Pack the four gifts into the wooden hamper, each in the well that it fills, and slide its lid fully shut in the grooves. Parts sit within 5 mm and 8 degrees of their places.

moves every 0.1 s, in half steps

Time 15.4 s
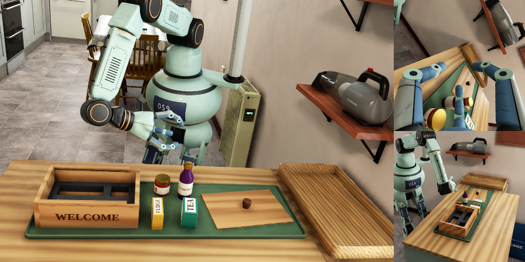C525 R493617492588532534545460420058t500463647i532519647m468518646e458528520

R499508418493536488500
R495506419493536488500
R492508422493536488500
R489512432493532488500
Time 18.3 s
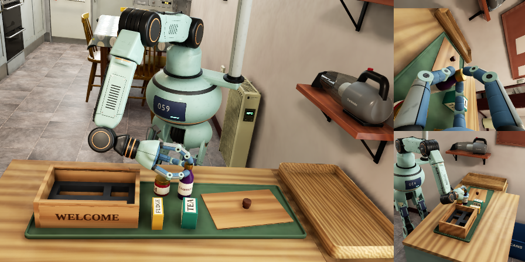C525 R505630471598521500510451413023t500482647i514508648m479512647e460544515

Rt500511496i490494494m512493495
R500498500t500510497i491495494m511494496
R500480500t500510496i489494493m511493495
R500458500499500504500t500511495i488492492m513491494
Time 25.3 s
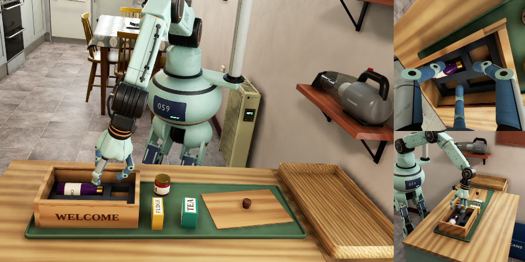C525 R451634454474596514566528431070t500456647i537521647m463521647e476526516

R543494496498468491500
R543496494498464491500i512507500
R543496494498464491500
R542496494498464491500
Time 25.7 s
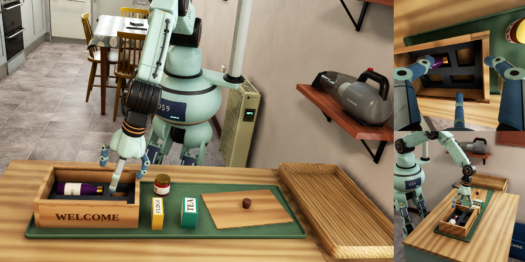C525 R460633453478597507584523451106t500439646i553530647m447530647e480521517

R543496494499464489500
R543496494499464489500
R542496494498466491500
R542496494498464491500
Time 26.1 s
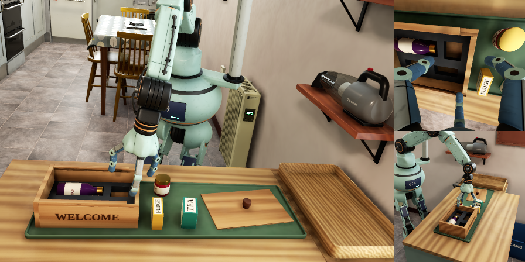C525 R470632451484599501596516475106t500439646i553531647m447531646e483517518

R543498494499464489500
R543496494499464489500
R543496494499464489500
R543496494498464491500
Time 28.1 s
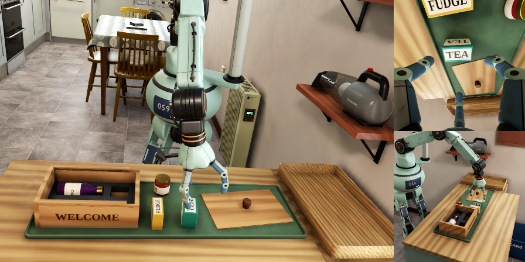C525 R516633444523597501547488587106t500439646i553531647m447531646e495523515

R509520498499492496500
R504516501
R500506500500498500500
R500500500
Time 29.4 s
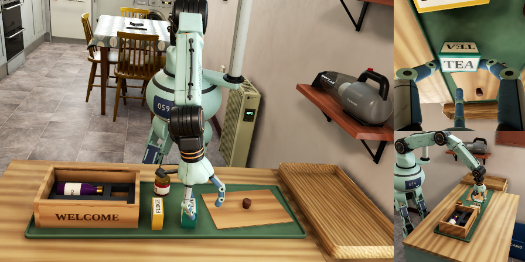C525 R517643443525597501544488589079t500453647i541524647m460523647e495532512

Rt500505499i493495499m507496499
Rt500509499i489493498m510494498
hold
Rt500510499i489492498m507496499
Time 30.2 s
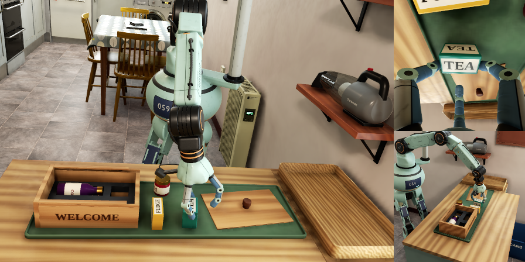C525 R517642443525597501545488589069t500455646i539525647m468518646e495531513

R472436496500518500500t500503500m496502501
R452432494502530501500i498496500
R434440491502536501500t500503499m498501500
R422456487499538502500i497497500m498501500
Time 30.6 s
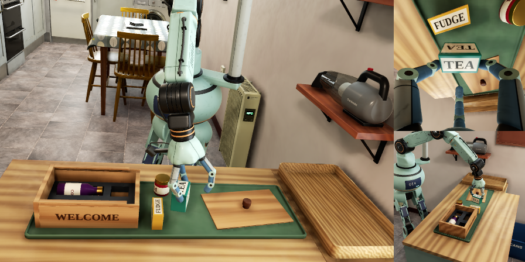C525 R507628442524597496561488578073t500454647i541524647m465520647e490520516

R415468485499538502500t500502500
R410474486500538500500i497497499
R408480485500538500500t500504500i494495499m502499500
R410484486499538502500t500506499m503498499
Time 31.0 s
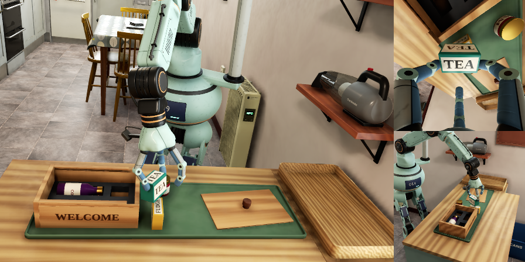C525 R488623438522597489581488557074t500454647i540524647m464521646e481517519

R410486486501538502500i494495499
R408484485500538500500t500505499i495495499m501499500
R410484486500538500500t500504499i496495499m499501500
R410484486499538502500t500503500i497496500
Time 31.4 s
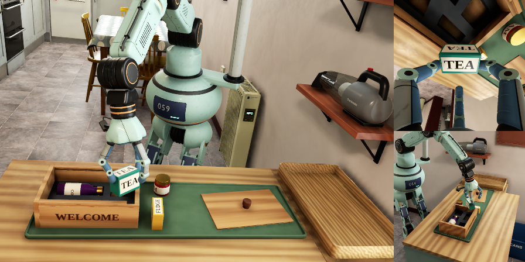C525 R468619435518597483594488531071t500455647i539524647m466519646e472517520

R410486486499538502500i498496500m498501501
R410486486500538500500t500503500
R408488485500538500500m498501500
R413498484499538502500t500502500i497497499
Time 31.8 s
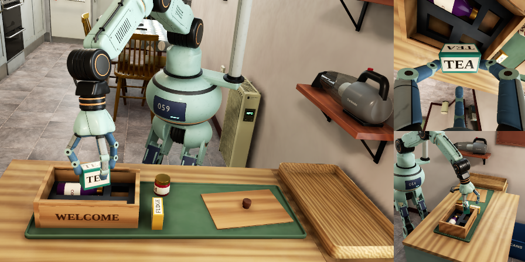C525 R448617432512597479599488503074t500454647i541524647m464521647e464521520

R420522487499538502500
R433544488499536502500t500503499i496496499m501500500
R456558493499532502500t500505499i495495499m503499500
R480558498500526500500t500506499i493495499m504498500
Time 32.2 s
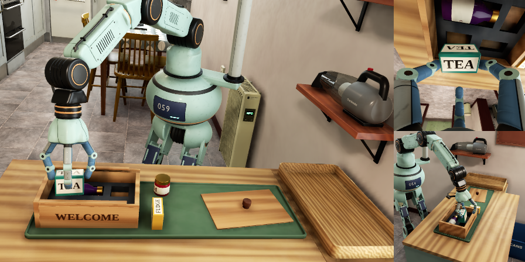C525 R433625430505597477597489476073t500454647i540524647m464521646e459530519

R496544499500516500500
R500530500i495495499
R500514500499502502500t500504500i497495500m499500500
R500504500t500503500m498501500
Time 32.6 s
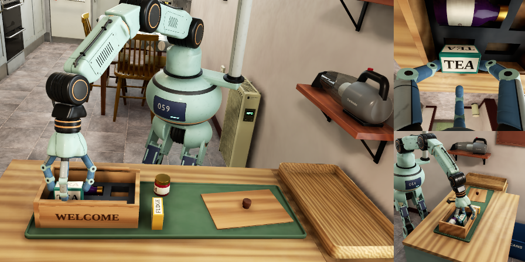C525 R432632429504597476594489469071t500455647i539524647m467519646e458535517

Ri498496500
R502500501m498501500
Rt500503499i498497499m498501500
hold
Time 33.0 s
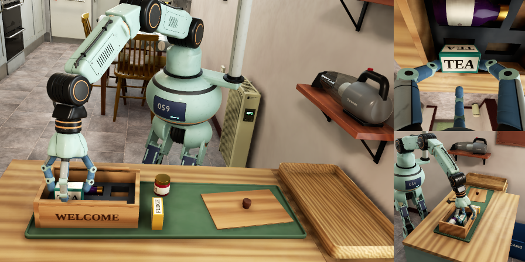C525 R432633429503597476594489469073t500454647i540524647m465520646e459535517

hold
R496500507500504500500i496496499m501500500
R492502512501506498500t500504500i494495499m502499500
R495508509t500505500i494494499m503498500
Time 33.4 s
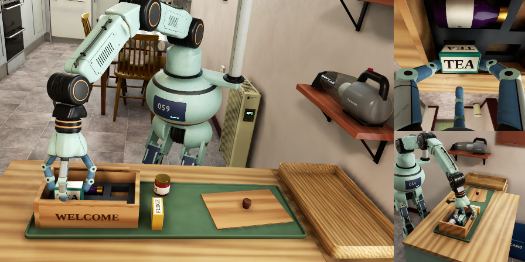C525 R432633430503597476594489467073t500454646i540524647m464521646e458533518

R499514504
R500522500i496495500m501500500
R501526496t500504500i496496500m499501500
R500526494t500503499i497496500m498501500
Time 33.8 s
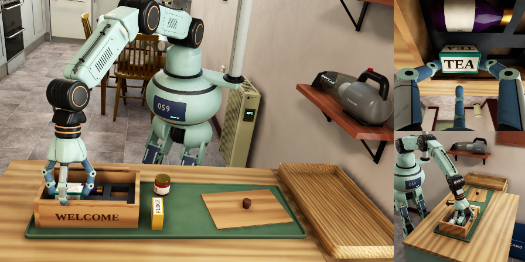C525 R432637431504597476593488466072t500455647i540524647m466520646e458537517

R500522494
R501510496t500502499i497496499m498501500
R502502499
Rt500503500
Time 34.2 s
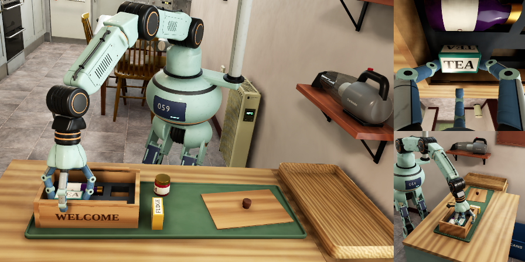C525 R432640430503597476593488466073t500454646i540524647m464521646e458540516

Rt500505500i495496500m502499500
R500500500i496496500
R501502498t500501500i499499500m501500500
Rt500498500i501500500m498501500
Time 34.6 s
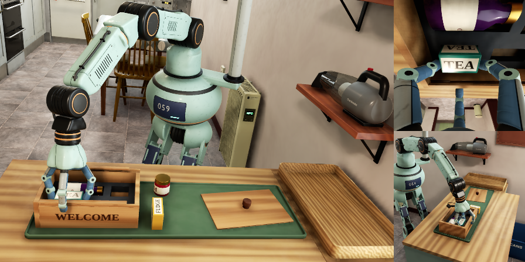C525 R432641429503597476593488466072t500454647i540524647m466520646e458541516

Rt500496500i503501500m496502500
Rt500494500i505502500m494503500
R502500501t500492499i507503499m490506500
R502498501t500496500i504502500
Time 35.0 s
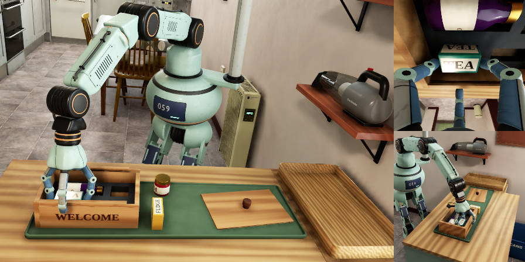C525 R432641429503597476593488466084t500448647i544526647m460523646e458541516

R502486501
R500474500
R500462500
R500458500
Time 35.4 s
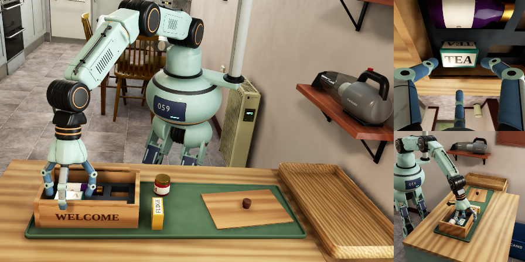C525 R432636429503597476593488466091t500447647i546527647m454527646e458537517

R500464500
R500478500
hold
hold
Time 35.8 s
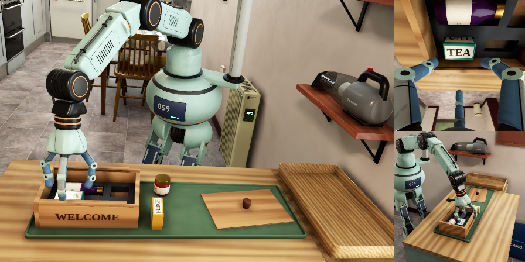C525 R432630429503597476594488466091t500447647i546527647m454527646e459533518

hold
R526498504502504499500t500488500i510506500m489506501
R555496510506510495500
R581496514511516493500m491505500
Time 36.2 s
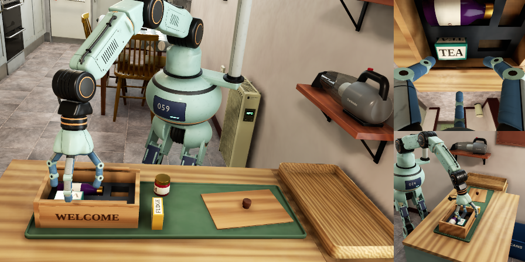C525 R436630430504597477593488464101t500441647i551530647m449529647e461531518

R595498516516522488500
R603500518519524487500
R607500519519526487500
R607500519519526487500
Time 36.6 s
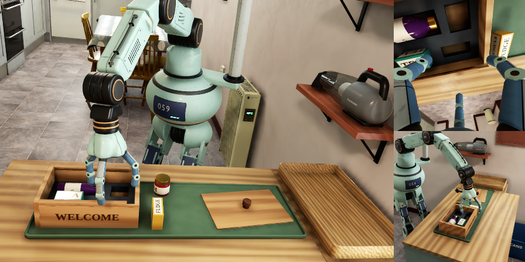C525 R460630434510599489583486445114t500435647i556533647m444533647e471527516

R607502519519526485500
R605504519519524485500
R601506518517524486500
R589514516514522488500
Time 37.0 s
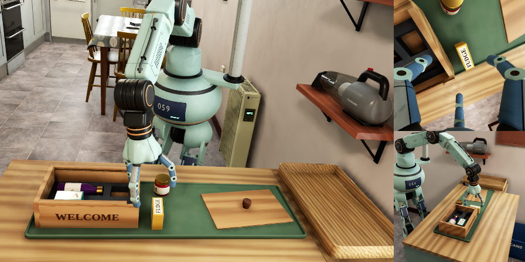C525 R483631439519598499569486429114t500435647i556533647m444533647e480527515

R575522514514518489500
R545526509509510492500
R518524503503504497500
R504516501501502498500
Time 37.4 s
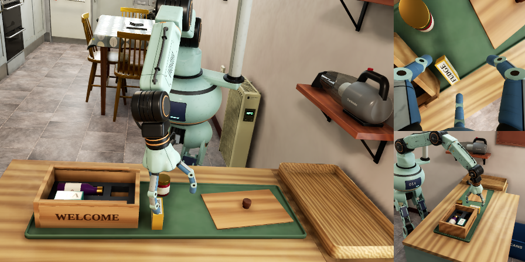C525 R494636441524597504561488422114t500435647i556533647m444533647e484531513

hold
R500502500
hold
hold
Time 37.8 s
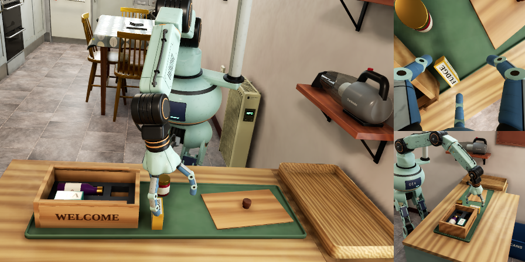C525 R495637441524597504561488422114t500435647i556533647m444533647e484531513

hold
R500512500t500513500i491494500m510494500
R501526498499500502500
R501530498i491494500m510494500
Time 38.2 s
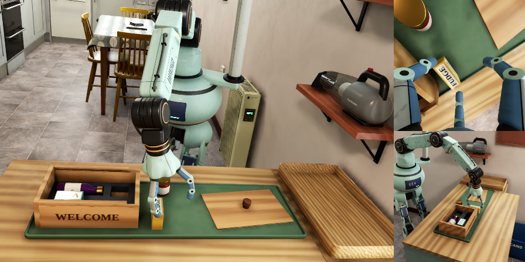C525 R495640441524597503561488422095t500446647i549528647m452528647e484533512

R500528500t500504500i492495500m504498500
R498522499t500502500i496498500m504498500
R498518499t500503500i496498500m504498500
Rt500496500i497498500m504497500
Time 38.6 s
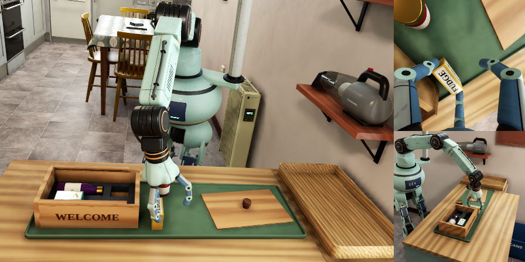C525 R494645441524597503561488422086t500449647i544525647m456526647e484537511

Rt500500499i492495499m509495499
Rt500504499i488493498m513492498
hold
Rt500512499i489494498m512491498
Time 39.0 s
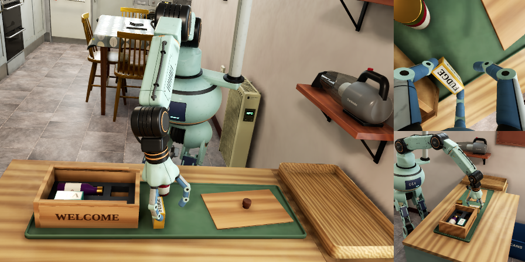C525 R494645441524597503561488422074t500447646i533519645m463525646e484537511

Rt500509500i496498500m507492500
R500496500t500506500i501501501m502493500
R500480500500502500500t500504500i505503501m500493500
R500464500500504500500t500503500i505503501
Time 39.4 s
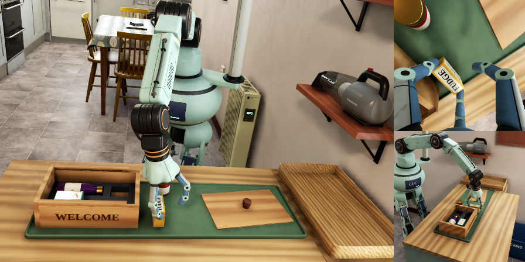C525 R494643441524597503561488421073t500448647i531518646m461525647e484536512

R500454500500516500500t500503500i504502501m502495500
R500450500500528500500t500503500m502496500
R496452501500532500500t500503500i502501500
R492456500502534501500t500502500i502501500
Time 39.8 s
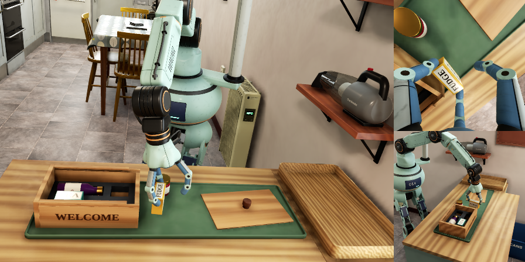C525 R494632441524597498543488411078t500447647i535520646m459524647e483526515

R486462498502536501500m503497499
R482464499500536500500
R476466497500536500500
R470472495500536500500
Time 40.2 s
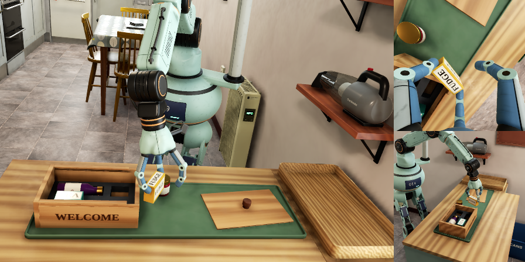C525 R489624440522597492517488402079t500447647i536521646m460524647e482518518

R464480494500536500500
R461484492500536500500i501501500m502497500
R460490494500536500500
R461494492500536500500
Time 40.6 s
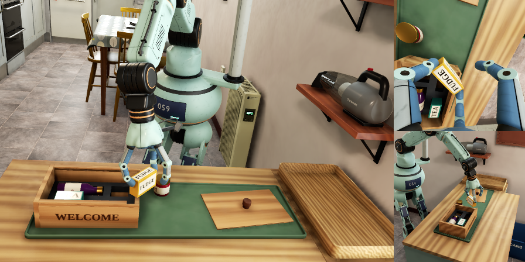C525 R481622438520597486490488401079t500447647i537521646m459525647e478515520

R461498492500534500500m503496500
R459502492500536500500t500503500i499499500m504496500
R458504494500536500500t500504500i498499500m505495499
R460504494500536500500
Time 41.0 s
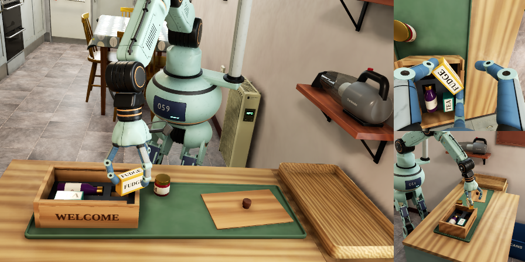C525 R473622437516597482466488407079t500447647i536521646m460524647e475515520

R462506493500536500500m504495499
R462508493499536502500t500503500i500500499m503496500
R461510492499536502500i501500500m502496500
R462514495500536500500m502497500
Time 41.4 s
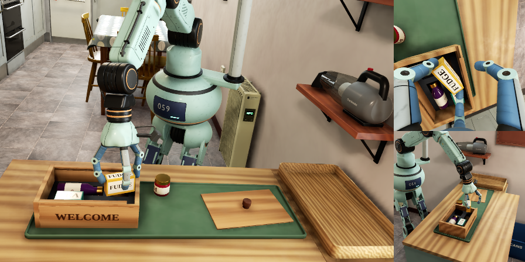C525 R463624435510597478440488421078t500447647i536521646m460524647e473516520

R466520494500534500500
R472524496500534500500i501501500
R480526496500530500500t500502500
R486528498500524500500
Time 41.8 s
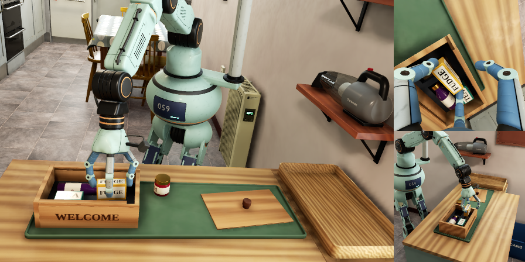C525 R458629434505597476424488436079t500447647i537521646m460524647e471520519

R494526500500514500500t500503500
R498518499500506500500t500505500i498499500m504496499
R500510500i497498500m505495499
R500504500
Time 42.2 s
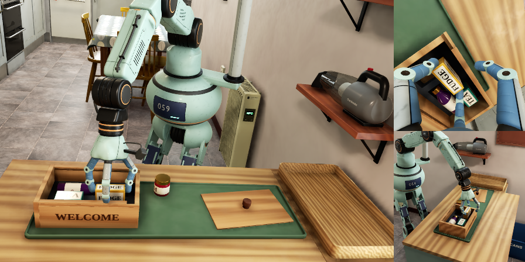C525 R457634434504597476420489442077t500447647i535520646m460524647e470523518

Ri499499500m504495499
Rt500503500
Ri501501500m503496500
Ri502501500
Rt500503500m502497500
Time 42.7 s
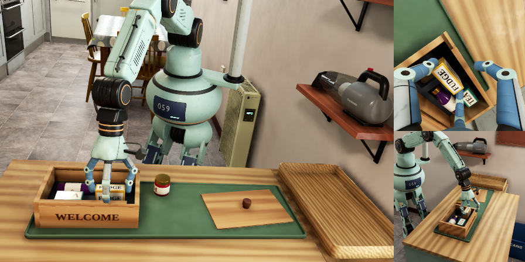C525 R457634434504597476420488442078t500447647i535520646m460524647e470523518

hold
R500500500502502501500t500502500
R502502501
R503506503499500502500
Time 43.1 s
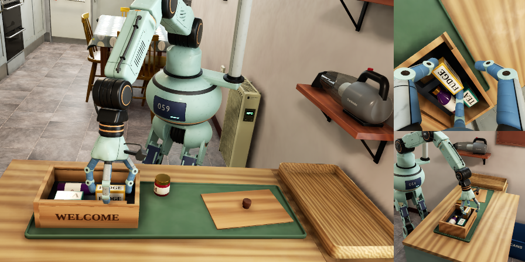C525 R457634434503597477419488442079t500447647i536521646m460524647e471523518

R501510502499500502500t500503500
R500514500m503496499
R500522500i499500500
R500526500
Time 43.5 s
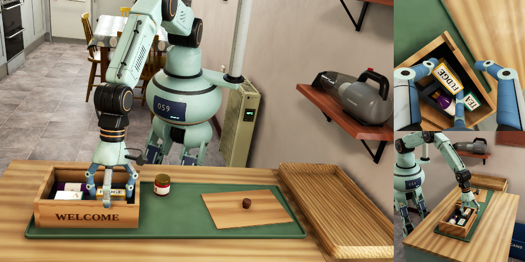C525 R457637434502597476419488442078t500447647i536521646m460524647e471525517

R499526502
R499520502
R499510502i501500500
hold
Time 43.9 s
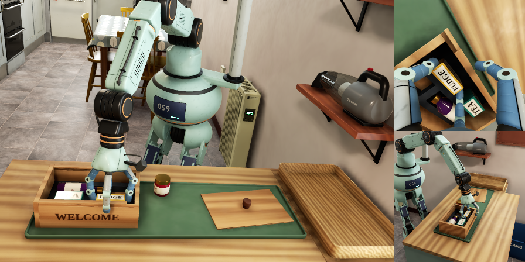C525 R457642434502597476419488442078t500447647i536521646m460524647e471528516

hold
hold
R501502498t500501500m501498500
Rt500501500m500500501
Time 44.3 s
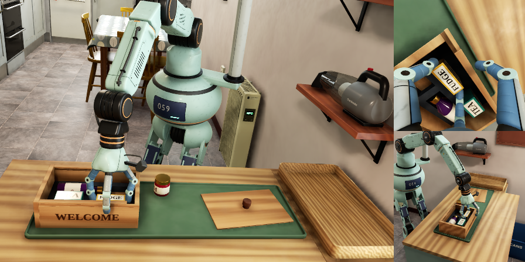C525 R457642434502597476419488442079t500447647i536521646m460524647e471528516

Rt500498500i502501500m498501500
Rt500496500i504502500m496502500
Rt500491500i512507500m491505499
R502498501t500493500i512507501m492504500
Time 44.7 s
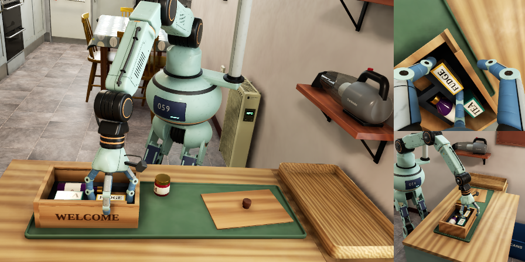C525 R457642434502597476419488442092t500441647i543525647m454528647e471528516

R502488501t500499500i510506500
R500474500t500503500m498500500
R500462500
R501456498
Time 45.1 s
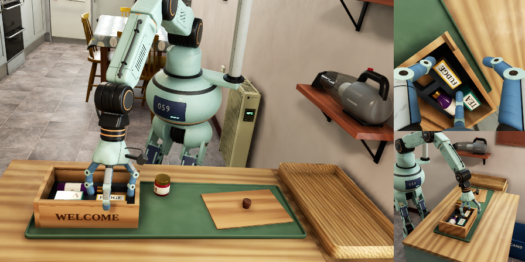C525 R457637434502597476419488442100t500442647i550529647m451529647e471524517

R500466500
R500478500
hold
hold
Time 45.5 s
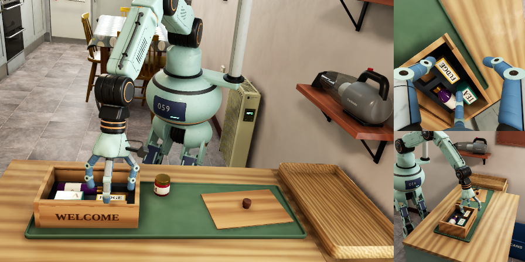C525 R458632434502597476419488442099t500442647i550529647m451529647e471521518

hold
R513496519t500513500i489494500m510494500
R529492542502498499500
R544492563504494495500i490494500m510494500
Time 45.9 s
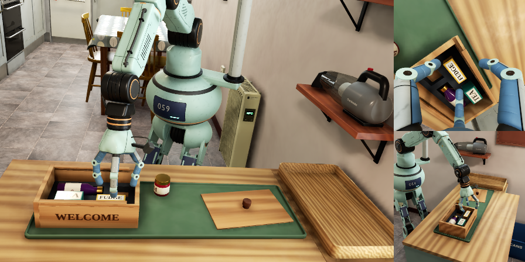C525 R462631440503597477420489441080t500453647i542524647m458524647e473517520

R554494579506490493500m504498500
R558496584508490494500i497498500m503498500
R560496587510490495500t500506499i492496499m508495499
R560496587511490493500t500502499i497499499m503498499
